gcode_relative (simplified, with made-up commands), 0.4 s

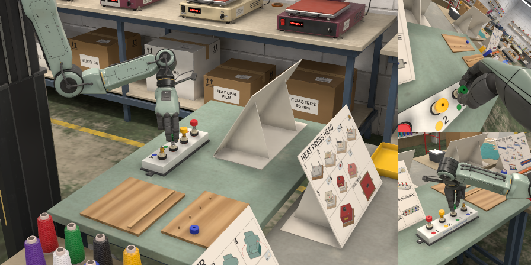R 460 200 97, 0 0 -100, 56 -83 0, 22, tips 19 36 149, 31 78 150, 8 77 150, -13 52 67. Base. Camera 1587 -1248 988, -52 74 -43, 82 57 -2

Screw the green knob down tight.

G91 G1 X-0.4 Y-0.8 Z-0.1 A-0.1 B0.1 C22.3 S30.0
M100 (thumb) 0.0 -3.8 0.1
M100 (index) 0.2 4.3 0.2
M100 (middle) 0.0 4.2 0.1
